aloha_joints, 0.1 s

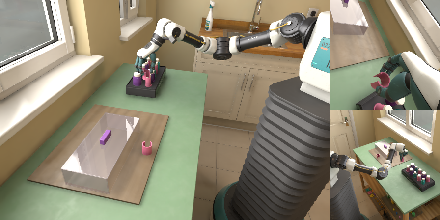R joints 26 56 87 55 -76 -1, 506 -552 172, 1 0 -100, 100 -3 1, 31, tips 15 22 124, 24 68 125, 6 68 125, -10 42 56, -22 42 51. Torso joints 378. Base. Camera 951 351 616, -44 -71 -55, -86 50 5
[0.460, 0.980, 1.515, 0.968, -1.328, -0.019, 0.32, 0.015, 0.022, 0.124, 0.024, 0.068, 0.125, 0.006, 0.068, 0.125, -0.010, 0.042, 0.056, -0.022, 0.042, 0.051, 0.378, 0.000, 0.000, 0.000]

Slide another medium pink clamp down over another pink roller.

[0.463, 0.976, 1.517, 0.962, -1.333, -0.018, 0.17, 0.016, 0.035, 0.122, 0.023, 0.061, 0.124, 0.006, 0.063, 0.124, -0.010, 0.042, 0.057, -0.021, 0.041, 0.052, 0.378, -0.013, -0.012, -0.012]
